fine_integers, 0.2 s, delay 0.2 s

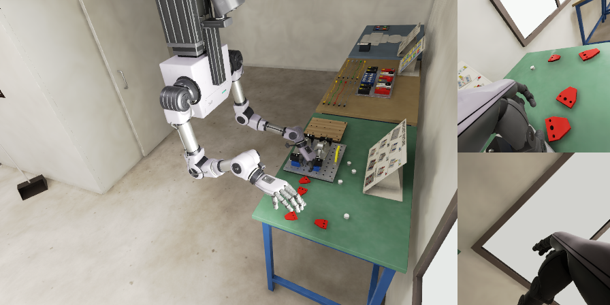R 535 -313 405, 51 -19 -84, 85 -7 53, 96, tips 15 -12 123, 26 105 124, 5 106 125, -16 106 122, -40 102 103. L 436 274 75, -1 -1 -100, -89 45 0, 28, tips 15 -17 116, 23 -76 117, 5 -43 72, -11 -40 64, -27 -37 58. Base. Camera 757 -930 1152, -47 65 -60, 86 49 -13
53482,-31319,40532,19568,17271,3618,9600,1503,-1206,12306,2592,10543,12444,500,10633,12532,-1610,10619,12174,-3972,10202,10318,43554,27437,7521,16406,-26593,90,2760,1547,-1728,11584,2340,-7638,11657,500,-4337,7248,-1133,-3990,6423,-2704,-3748,5831,0,0,0

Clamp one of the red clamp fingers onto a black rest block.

53484,-31307,40524,19573,17288,3635,9600,1499,-1201,12307,2592,10539,12445,500,10631,12533,-1610,10615,12175,-3972,10200,10320,43737,26828,1682,15342,-27368,22,3781,1546,-1014,11564,2421,-8252,11689,500,-4355,7407,-1135,-4008,6607,-2709,-3764,5979,21,1,-2
